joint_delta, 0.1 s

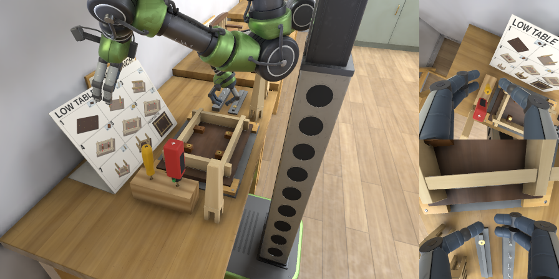R joints -15 -23 95 10 -111 14, 212 -164 836, 1 2 -100, 100 3 1, 16, tips 0 -17 130, 12 16 131, -12 15 130. L joints 41 -19 139 47 -111 81, 351 333 1120, 34 13 -93, 31 -95 -2, 33, tips 0 26 145, 12 -25 146, -12 -25 146. Torso joints 816. Base. Camera -54 781 1413, 26 -75 -61, -94 -33 0

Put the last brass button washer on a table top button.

R553476492318524244501i500500500m500500500 L500500500500500500499t500499500i500501500m500501500 B500500500
